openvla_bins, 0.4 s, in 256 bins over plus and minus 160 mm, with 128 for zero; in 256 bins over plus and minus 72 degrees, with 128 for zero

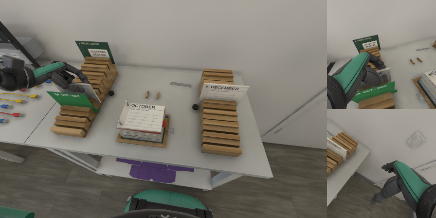R 451 -45 278, 1 59 81, 13 -80 58, 96, tips 15 -12 123, 21 106 124, 4 106 125, -13 107 122, -28 104 102. L -293 -84 483, 52 42 75, -5 89 -46, 17, tips 15 -31 125, 24 -63 125, 7 -63 125, -10 -40 66, -21 -39 60. Base. Head 8 45. Camera 464, -2 -60 -80

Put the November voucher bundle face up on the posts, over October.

128 128 128 128 128 128 255 128 128 128 128 128 128 128 128 128 128 128 128 128 128 128 128 128 128 128 128 128 19 128 124 128 128 132 128 128 133 128 128 128 128 128 128 128 128 128 128 128 128
